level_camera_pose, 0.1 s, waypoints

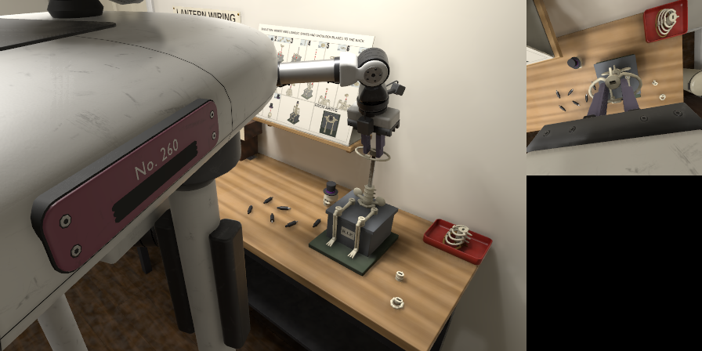R 268 407 830, 18 97 19, 73 0 -68, 24. Base. Camera 1482, -1 50 87, 100 2 0
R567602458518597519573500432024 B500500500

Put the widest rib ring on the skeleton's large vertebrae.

R567606458518597519574500433015
